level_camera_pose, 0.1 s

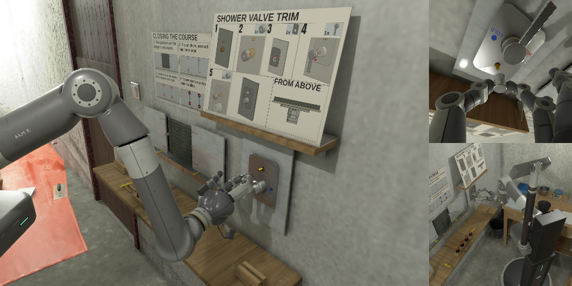R 85 426 773, 64 -21 74, -60 48 65, 18, tips 0 -23 175, 30 95 176, 0 18 178, -30 95 176. Base. Camera 749, 0 37 93, 100 0 0
R521606443564479574440548565018t500500500i500500500m500500500r500500500 B500500500

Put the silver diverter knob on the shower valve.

R525605446562473574443548566003t500521491m500467484
